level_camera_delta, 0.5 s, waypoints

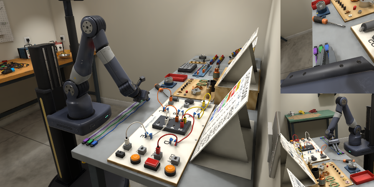R 4 482 1131, 40 57 72, 87 0 -49, 12. Base. Camera 511, -2 37 93, 100 6 0

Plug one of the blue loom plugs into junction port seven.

R508513496500500500500 B500500500
